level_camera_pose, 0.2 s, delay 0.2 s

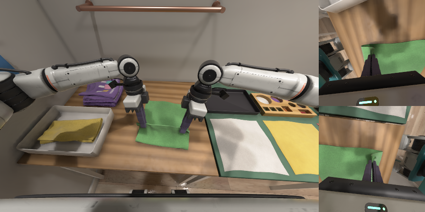R 103 427 224, -17 96 -21, -13 -24 -96, 4. L -72 427 251, 11 96 -26, 13 24 96, 3. Base. Head 0 50. Camera 1280, 0 77 64, 100 0 0
R526607306483596479487476404004 L482607313511596474513524596003 B500500500 E500500

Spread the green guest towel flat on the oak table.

R527611313481593469486466407001 L483612320509593464513535593000
